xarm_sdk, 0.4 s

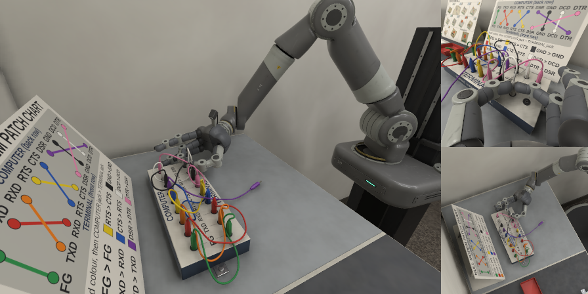R 696 -47 884, 74 64 -20, 66 -75 3, 3, tips 0 -15 159, 30 95 176, 0 10 160, -30 95 176. Base. Camera 766 479 1213, -26 -85 -46, -96 29 1
arm.set_servo_cartesian([695.9, -46.8, 883.8, 171.8, -78.1, 49.3])
arm.set_gripper_position(14)
arm.move_thumb(0.0, -15.4, 158.6)
arm.move_index(30.3, 95.1, 176.0)
arm.move_middle(0.0, 10.4, 160.3)
arm.move_ring(-30.3, 94.7, 176.1)
base.move(0.0, 0.0, 0.0)

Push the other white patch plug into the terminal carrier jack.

arm.set_servo_cartesian([694.9, -46.9, 873.4, 173.0, -77.2, 48.2])
arm.set_gripper_position(0)
arm.move_thumb(0.0, -0.4, 148.6)
arm.move_index(30.3, 95.2, 176.1)
arm.move_middle(0.0, -13.6, 144.3)
arm.move_ring(-30.3, 95.1, 176.1)
